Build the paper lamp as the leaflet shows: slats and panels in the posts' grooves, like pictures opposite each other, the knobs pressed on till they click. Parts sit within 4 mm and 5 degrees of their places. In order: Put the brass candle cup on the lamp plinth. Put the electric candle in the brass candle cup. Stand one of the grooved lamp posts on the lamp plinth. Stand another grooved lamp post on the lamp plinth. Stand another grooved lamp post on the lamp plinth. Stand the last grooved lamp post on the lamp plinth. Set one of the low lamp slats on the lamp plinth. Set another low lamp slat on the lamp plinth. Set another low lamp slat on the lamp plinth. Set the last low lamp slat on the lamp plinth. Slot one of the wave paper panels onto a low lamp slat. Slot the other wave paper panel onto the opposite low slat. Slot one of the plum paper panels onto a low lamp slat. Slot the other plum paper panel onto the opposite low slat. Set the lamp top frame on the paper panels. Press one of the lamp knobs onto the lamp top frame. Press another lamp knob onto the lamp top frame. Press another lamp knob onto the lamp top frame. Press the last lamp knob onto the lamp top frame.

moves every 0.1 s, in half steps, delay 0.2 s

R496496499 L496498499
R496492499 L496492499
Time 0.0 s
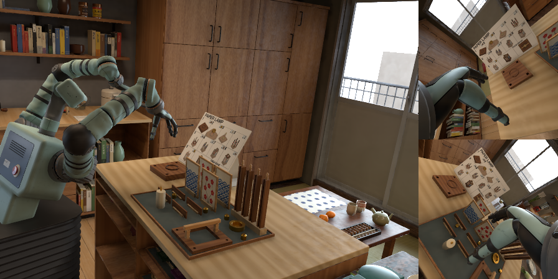C515 R464588581500600500568500573081t513490603i518589604m503589605e411576508 L416580654500600500432500427080t513510603i518411604m503410605e336551674

R494484498e501486498 L494482498e498486493
R493472496501500498500e500470494 L493472496501500498500e492472490
R493460496e498456491 L491462494e493460488
R493454496e502448492 L493454496e493456486
R497448497e503444495 L496448499e494452484
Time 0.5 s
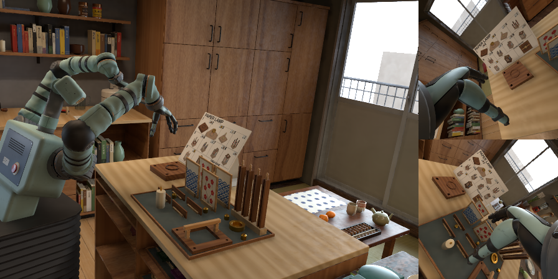C515 R463584580500600500568499573081t513490603i518589604m503589605e410573508 L415575653500600500432501427080t513510603i518411604m503410605e335548672

R498450499502500501500e505446495 L498450501502500499500e496454484
R498456501e506450493 L498456501e495456488
R498458501501500498500e506452493 L498458501e497458489
R496458499e506452493 L496458499e497458489
R496456501e508452494 L496458499e497458489
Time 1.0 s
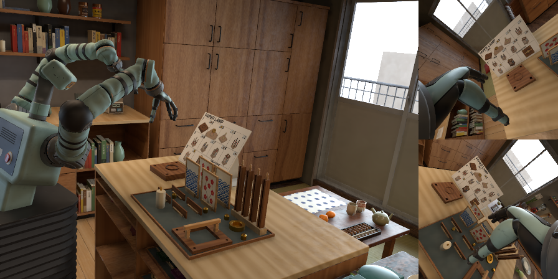C515 R463571580500600501568499573081t513490603i518589604m503589605e410558506 L415562653501600501432502427080t513510603i518411604m503410605e332534668

R498454499e509452496 L498456501e497458489
R498458499e507454496 L498460501e499460489
R498462501e507458496 L498464501e498462491
R498460501e509458496 L498460501e499462489
R496460501e507458496 L496458501e499460489
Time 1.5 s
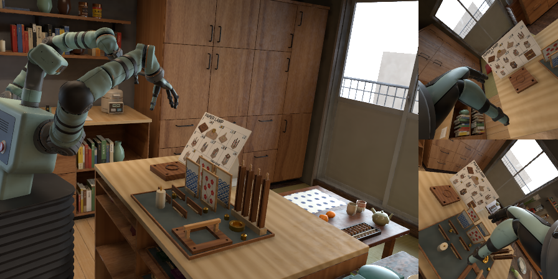C515 R463560580501600501568499573081t513490603i518589604m503589605e411545504 L415551653501600501432502427080t513510603i518411604m503410605e330522664

R496458501e507458496 L496458501e499460489
R498456499e509458498 L498458499e501462490
R498460499500500500500e509460498 L498462501e501462490
R498462501e509460498 L498462501498500499500e498462491
R498458501e509458498 L498460501e501462490
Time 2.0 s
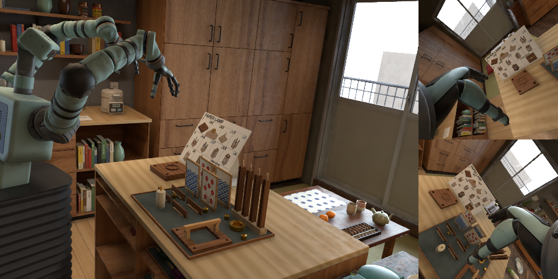C515 R463549580501600501568499573081t513490603i518589604m503589605e412533503 L415540653501600501432502427080t513510603i518411604m503410605e329511661

R498456501e508458500 L498458501500500500500e501462490
R498458501e506460500 L498458501e503462490
R498458501500500500500e506460500 L498458501e501462490
R498458501e506460502 L498460501e501462490
R498464501e506462500 L497466503500500500500e502464494
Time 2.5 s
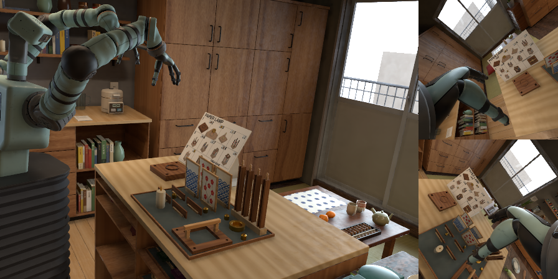C515 R463538580501600501568499573081t513490603i518589604m503589605e414521502 L415530653500600501432501427080t513510603i518411604m503410605e328500659

R498474501500500500500e505466497 L497476503e502468499
R498484501e502478499 L498486501e502480499
R498492501 L498494501e503494497
R498496501 L498498501498500499500
L498494499
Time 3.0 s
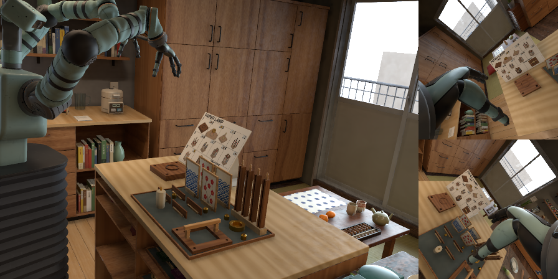C515 R463532581500600500568500573081t513490603i518589604m503589605e415511502 L415524654500600501432500427080t513510603i518411604m503410605e328491657

L496494499500500500500
L494494498
B500499500
B501494498
B503486495
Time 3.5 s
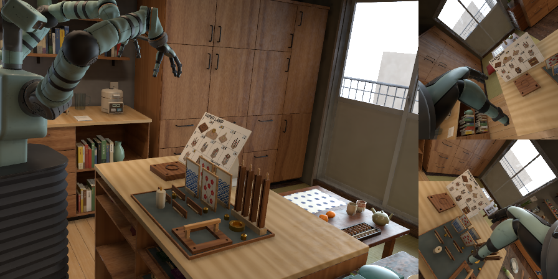C515 R464532581500600500568500573081t513490603i518589604m503589605e415511502 L416524654500600500432500427080t513510603i518411604m503410605e328491657

B504478492
B505470489
B507462486
B508455484
B509449482
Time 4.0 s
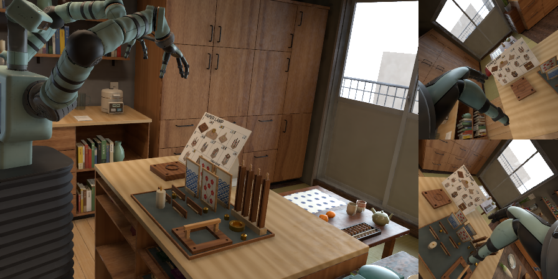C515 R473532571500600500570500571081t513490603i518589604m503589605e421511495 L427524646500600500430500429080t513510603i518411604m503410605e338491652

R499498496 B510444481
B510440479
B510437477
B511435477
B511434477
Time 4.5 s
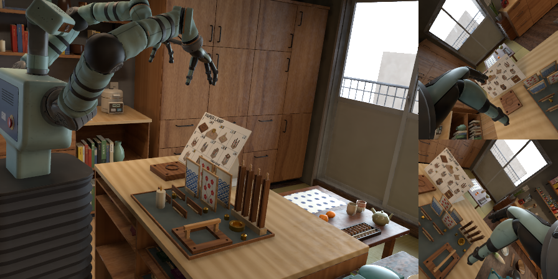C515 R498532543500600500575500566081t513490603i518589604m503589605e439511472 L457524620500600500425500434080t513510603i518411604m503410605e367491634

B511435477
B511437478
B511440479
B510444480
B509449482
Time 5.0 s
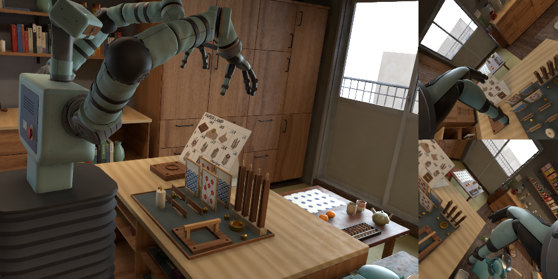C515 R524532506500600500581500559081t513490603i518589604m503589605e459511442 L491524587500600500419500441080t513510603i518411604m503410605e401491610

B508455484
B506462487
B505469489
B504478492
B503486495
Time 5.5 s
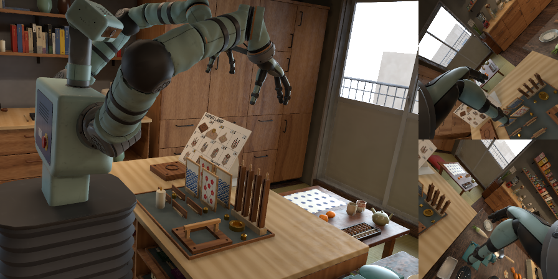C515 R540532480500600500584500554081t513490603i518589604m503589605e472511418 L512524562500600500416500446080t513510603i518411604m503410605e425491590

hold
hold
hold
hold
hold
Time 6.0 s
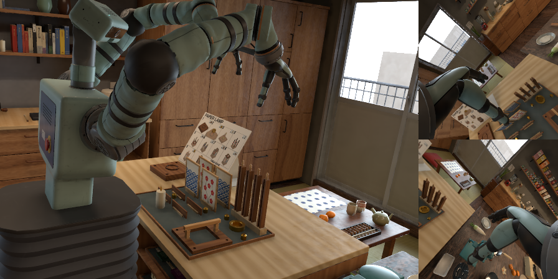C515 R543532475500600500585500553081t513490603i518589604m503589605e475511412 L515523558500600500415500447080t513510603i518411604m503410605e431491585

hold
hold
hold
hold
hold
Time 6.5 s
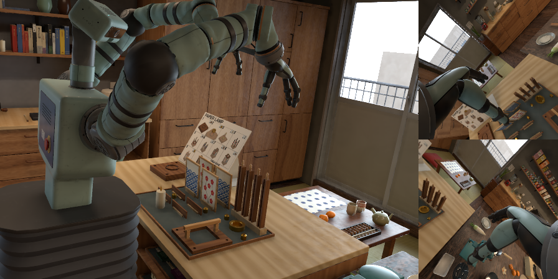C515 R543532475500600500585500553081t513490603i518589604m503589605e475511412 L516524557500600500415500447080t513510603i518411604m503410605e432491584

E502501
E518505
E547514
E581524
E609532
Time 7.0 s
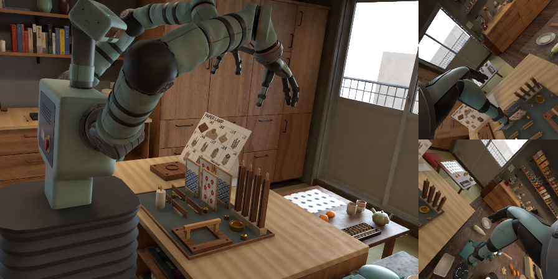C515 R543532475500600500585500553081t513490603i518589604m503589605e475511412 L515523558500600500415500447080t513510603i518411604m503410605e432491584

E623536
E620535
E600529
E566520
hold
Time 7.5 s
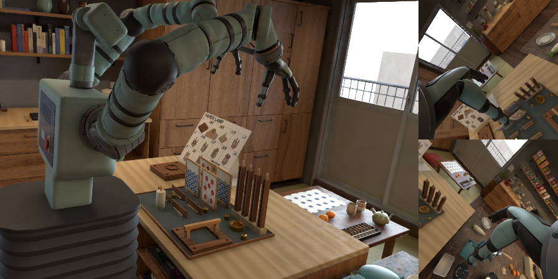C515 R543532475500600500585500553081t513490603i518589604m503589605e475511412 L515523558500600500415500447080t513510603i518411604m503410605e432491584

hold
hold
hold
hold
hold
hold
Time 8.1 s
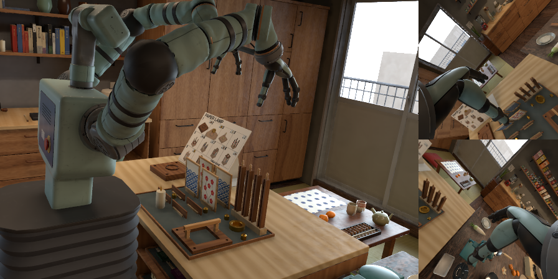C515 R543532475500600500585500553081t513490603i518589604m503589605e475511412 L516523558500600500415500447080t513510603i518411604m503410605e432491584

L496498499
L499504493494500500500
L500510483484500501500
L501518473476500501500e510508504
L504524462467500504500e511510503
L503526449458498506500e517516506
L503526438448494507500e520522511
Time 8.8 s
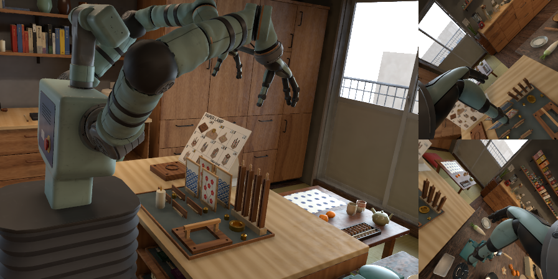C515 R543532475500600500585500553081t513490603i518589604m503589605e475511412 L516526554499599490415493447080t513510603i518411604m503410605e433492585

L504524428438492508500e521524513
L504518419429488511500e524528516
L503506415421482517500e527534518
L506490415411476524500e528538520
L511476421404470531500e528542520
